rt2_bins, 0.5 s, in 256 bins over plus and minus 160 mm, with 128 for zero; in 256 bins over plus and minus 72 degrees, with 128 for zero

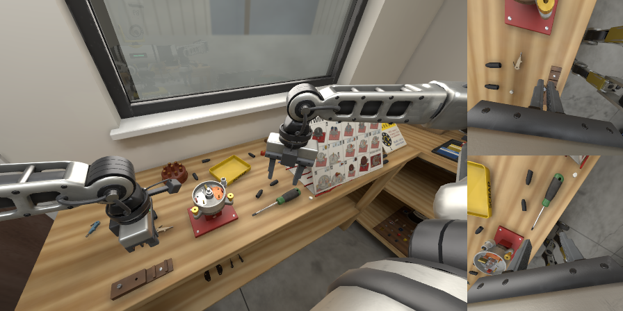R 331 -300 188, 0 0 -100, -73 -68 0, 56. L 365 58 108, 0 0 -100, -100 2 0, 8. Base. Head -27 38. Camera 117 -39 504, 70 -35 -62, -45 -89 0

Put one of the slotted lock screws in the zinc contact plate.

0 128 128 128 128 128 128 125 166 55 168 128 128 126 255 128 128 128 128 128
